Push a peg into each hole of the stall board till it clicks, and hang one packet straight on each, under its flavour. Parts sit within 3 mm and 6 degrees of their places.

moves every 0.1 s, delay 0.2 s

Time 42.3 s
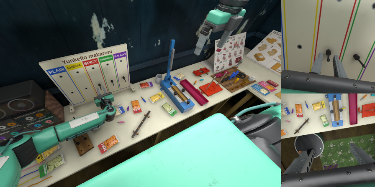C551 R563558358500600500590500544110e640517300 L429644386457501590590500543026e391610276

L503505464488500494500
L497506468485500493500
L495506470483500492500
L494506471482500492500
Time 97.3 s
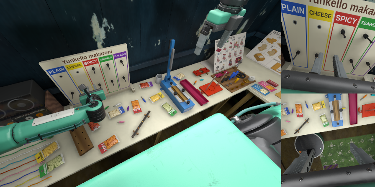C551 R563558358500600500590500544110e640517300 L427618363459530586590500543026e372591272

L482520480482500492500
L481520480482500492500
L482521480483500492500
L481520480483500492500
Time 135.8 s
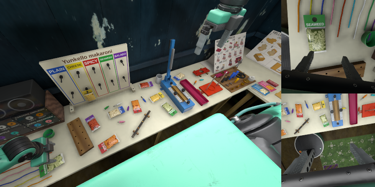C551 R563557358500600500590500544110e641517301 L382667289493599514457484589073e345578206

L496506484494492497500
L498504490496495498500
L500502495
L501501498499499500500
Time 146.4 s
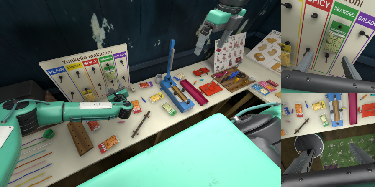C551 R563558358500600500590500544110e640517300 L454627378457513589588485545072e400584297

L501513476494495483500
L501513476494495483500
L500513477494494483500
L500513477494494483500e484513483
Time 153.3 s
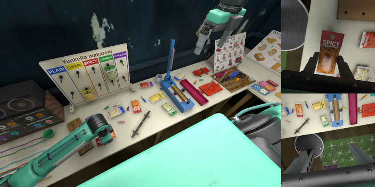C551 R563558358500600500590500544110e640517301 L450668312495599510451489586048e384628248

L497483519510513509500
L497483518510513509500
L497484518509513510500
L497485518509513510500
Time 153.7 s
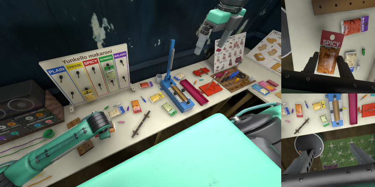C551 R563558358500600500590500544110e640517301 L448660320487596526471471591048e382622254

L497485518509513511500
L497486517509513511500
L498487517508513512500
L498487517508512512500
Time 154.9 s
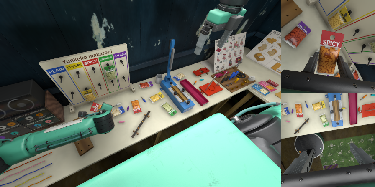C551 R563558358500600500590500544110e640517301 L443643343467566567541446573048e378604270

L497489517506508516500
L497489518506508516500e497482509
L497489519506507516500e499482510
L497489519506506517500
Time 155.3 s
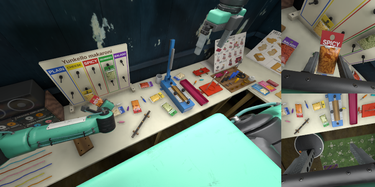C551 R563558358500600500590500544110e640517300 L441638351462551577562452562048e378598274

L497489518506506517500
L497488519506505517500
L497488519505504517500
L497488519505504518500
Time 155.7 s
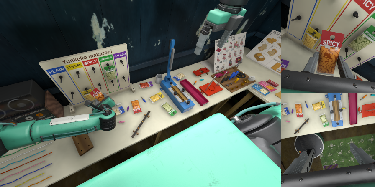C551 R563558358500600500590500544110e640517300 L439633359459534585577464552048e380592280

L496487520506503518500
L496487521506503518500
L495487521505502518500
L495488520504501516500
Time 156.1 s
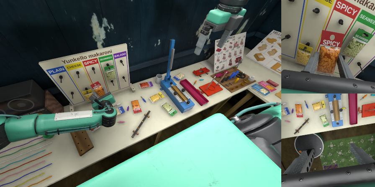C551 R563558358500600500590500544110e640517300 L437628368457516589587481546048e382586285

L496490519504501513500e505488508
L497493516503501509500
L498495511
L498499505500500502500
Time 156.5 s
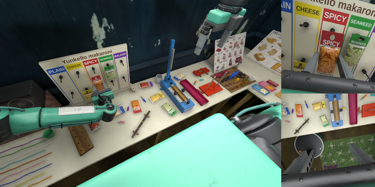C551 R563558358500600500590500544110e640517300 L434623376457501590590498543048e385581289

hold
L501500500
hold
hold
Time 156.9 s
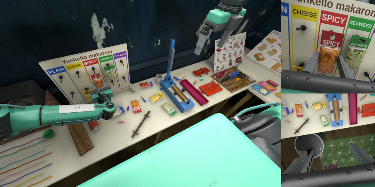C551 R563558358500600500590500544110e640517300 L433622379457500590590500543048e386579290

L501500502
L499500505
L497500509
L496500511
L495500512
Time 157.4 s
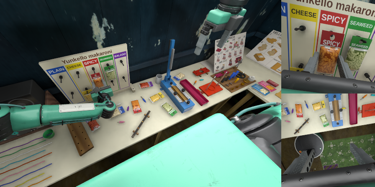C551 R563558358500600500590500544110e640517300 L432622380457500590590500543048e386579290

L496500512
L496501511
L497502510
L498502507
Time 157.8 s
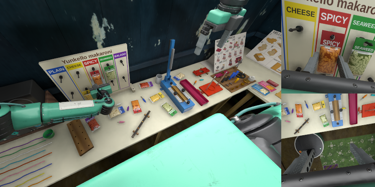C551 R563558358500600500590500544110e640517300 L430622386457500590590500543048e387579291

L499502505
hold
hold
hold
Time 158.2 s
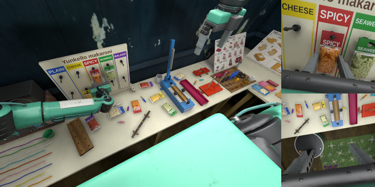C551 R563558358500600500590500544110e640517300 L428623389457500590590500543048e387579291

L502500499500500500524
hold
hold
hold
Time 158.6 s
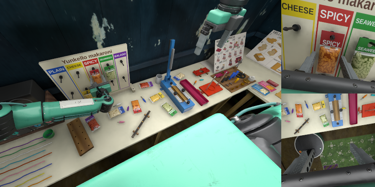C551 R563558358500600500590500544110e640517300 L428623389457500590590500543071e387579291

L502500498
L503500495
L506500489
L511501481e497502497
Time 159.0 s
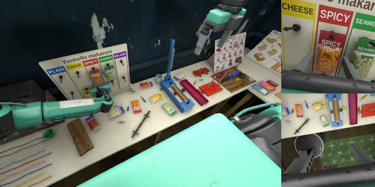C551 R563558358500600500590500544110e640517300 L428623388457500590590500543072e387579291

L515503474499500498500e496504496
L517506469499500494500e494508493
L518510469498500491500
L517512472497500488500
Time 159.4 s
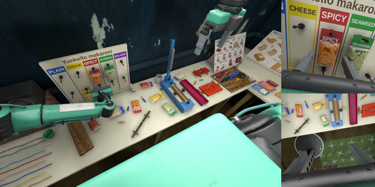C551 R563558358500600500590500544110e640517300 L433624380457502590590498543072e387580290

L515514478497500485503
L514515482497500483500
L512514486496500483500
L510513488496499484500
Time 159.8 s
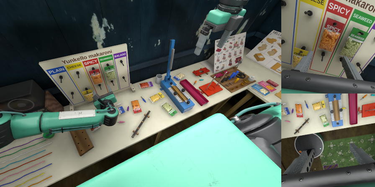C551 R563558358500600500590500544110e640517300 L439629369459513590589483543075e385586287

L508512491496498484500
L508512493495498483500e493508490
L506511495495498484500
L505509496496498486500
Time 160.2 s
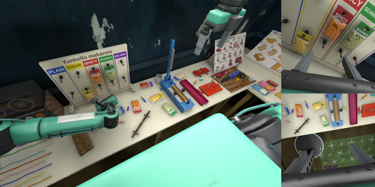C551 R563558358500600500590500544110e640517300 L442634365462527589582467546075e384592283

L504508497497498490500
L503505498498499493500
L502503499
L502501499500500499500
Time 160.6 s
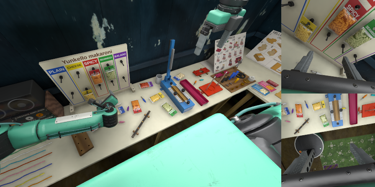C551 R563558358500600500590500544110e640517300 L444638364466539585573454551075e382594281

hold
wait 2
B500498500
B500494500
B500488500
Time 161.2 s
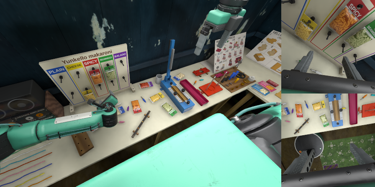C551 R563558358500600500590500544110e640517300 L444638363467541585571451551075e382595280

B500481500
B500474499
B500468499
B500462500
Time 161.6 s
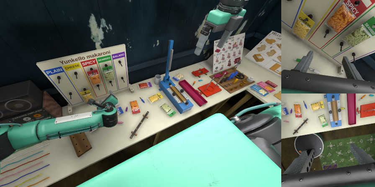C551 R563558358500600500590500544110e641517301 L445638364467541585571451551075e383595281

B500456500
B499451500
B499446499
B500441499
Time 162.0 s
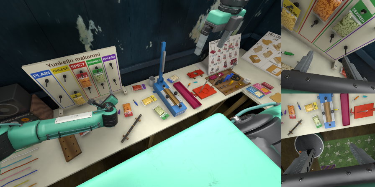C551 R563558358500600500590500544110e641517301 L444638364467541585571451551075e383595280

B500437499
B499434500
B499431500
B500429500
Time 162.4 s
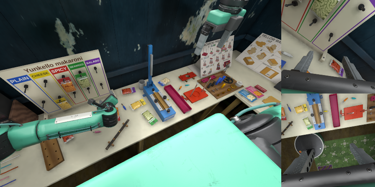C551 R563558358500600500590500544110e641517301 L444638364467541585571451551075e382595280

B500426500
B499425500
B499426499
B499426499
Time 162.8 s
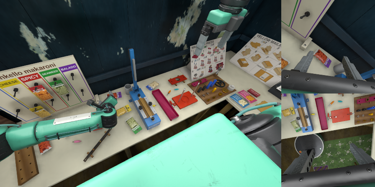C552 R562559355500600499590500544110e639517294 L443639360467542585571452551075e379595273

B499427499
B499428500
R503500497 B500430499
B500432499
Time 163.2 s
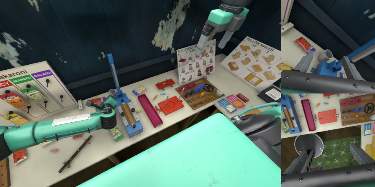C551 R562558355500600500590500544110e639517296 L443638360467541585571451551075e379595275

B499436499
B499439500
B499443500
B500448500
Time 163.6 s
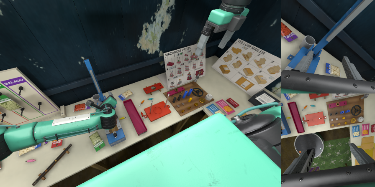C551 R562558354500600500590500544110e639517295 L443638359467541585571452551075e379595274

B500454499
B500459499
B499464500
B499470500
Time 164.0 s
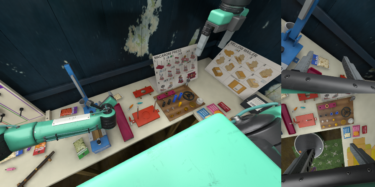C551 R562558354500600500590500544110e639517295 L442638359467541585571452551075e378595274

B500477500
B500484500
B500490500
hold
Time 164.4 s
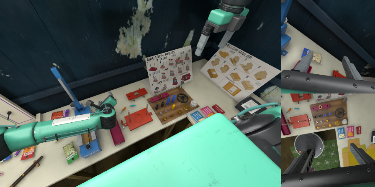C551 R562558354500600500590500544110e639517295 L442638359467541585571452551075e378595274

hold
hold
hold
hold
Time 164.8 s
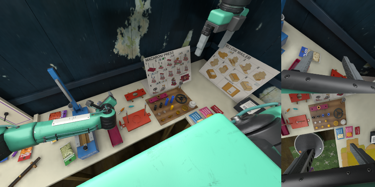C551 R562558354500600500590500544110e639517295 L443638360467541585571451551075e379595275

hold
hold
hold
R501500496 L499501498500499498500
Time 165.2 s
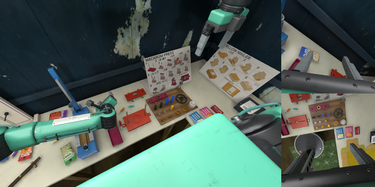C551 R562558354500600500590500544110e640517295 L443638360467541585571452551075e379595275

L500502498499499496500
L500505499497498492500
R503500497 L501508500496496489500
L500510501495495486500
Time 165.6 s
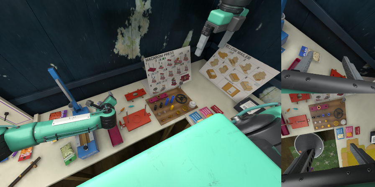C551 R562558354500600500590500544110e640517295 L443638360467542584569450552075e379595274

L501510501494494484500
L499510502494494483500
L499511503494493483500
L498511504493493484500
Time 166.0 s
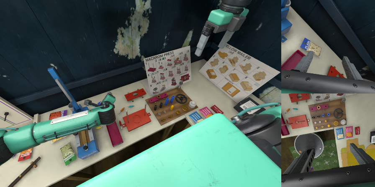C551 R562558354500600500590500544110e640517295 L443642360470552580557443559075e379598272

L498511504493493484500
L497511505493492485500
L497511506493491485500
L497512506492491485500
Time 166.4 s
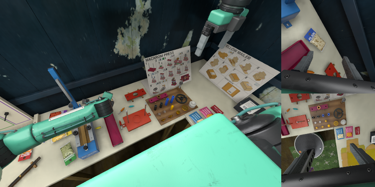C551 R562558354500600500590500544110e640517295 L443646363477566571536438569075e379602270

L496512506492491486500
L495511507492490486500
L495511507492489486500
L495512507491489487500
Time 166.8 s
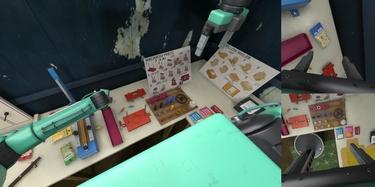C551 R562558354500600500590500544110e640517295 L441651366485578561513441579075e380604269

L495513507491489488500e513501511
L493513508491489488500
L492512508491489489500
L493513507491488489500
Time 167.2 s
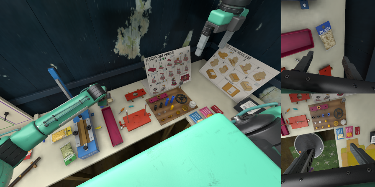C551 R562558354500600500590500544110e640517295 L439656369492587548488451586075e383606271

L493513507491488490500
L492514508490488490500
L492515508490487491500
L491516507489487491500
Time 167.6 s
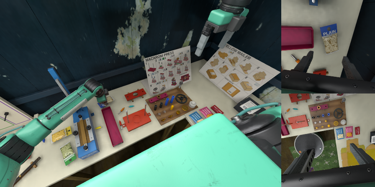C551 R562558354500600500590500544110e640517295 L435662374501594534464469588075e387607273

L492516507489487492500
L492514506491488493500
L493512504492490495500
L494508501494493496500
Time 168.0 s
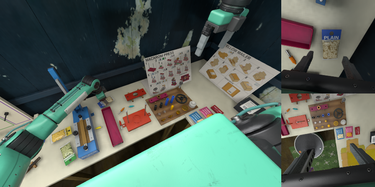C551 R562558354500600500590500544110e640517295 L432667377508597521447486584075e394607278

L497505500496495498500
hold
hold
hold
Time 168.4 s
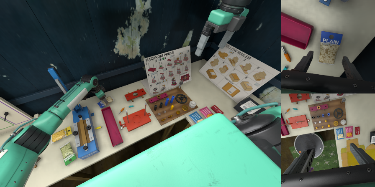C551 R562558354500600500590500544110e640517295 L430672380513599511435500576075e398607281

hold
hold
L498499498
L497499498
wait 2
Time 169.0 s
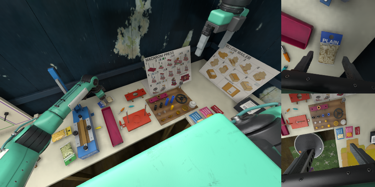C551 R562558354500600500590500544110e640517295 L429672380513599511435500576075e399607281

hold
L501503499500500499497
L502507500
L504513501501500500497
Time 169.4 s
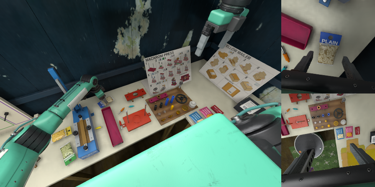C551 R562558354500600500590500544110e640517295 L429672380513599511435500576074e398607281

L505516501501500500500
L504517500500500500497
L503516500
L502512499500500500497
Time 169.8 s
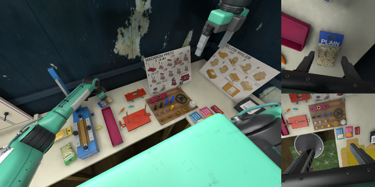C551 R562558354500600500590500544110e640517295 L430677381513598511435500576069e402608282

L501507498
L500502497
hold
L500499498501500500497
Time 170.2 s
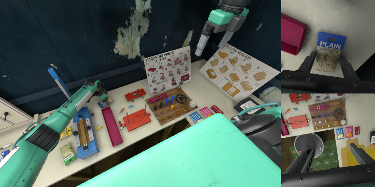C551 R562558354500600500590500544110e640517295 L431683382513599511435501576063e405609283

L500499498501500500496
hold
L499498497500500500497
hold
